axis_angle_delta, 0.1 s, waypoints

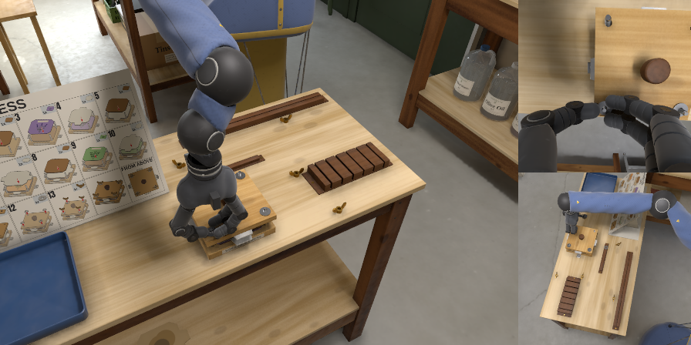R 1024 -292 927, -1 -2 -100, -25 97 -2, 6, tips 0 -18 159, 15 10 161, -15 10 161. Base. Camera 1572 -300 1626, -70 14 -70, 20 98 0

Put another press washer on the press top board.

position: 0.0 0.0 -0.2; rotation: -1.00 0.03 -0.03 0.6; gripper: 0.0; thumb: 0.0 0.5 -0.2; index: 0.0 -0.4 -0.2; middle: 0.0 -0.4 -0.2
base: 0.0 0.1 0.0
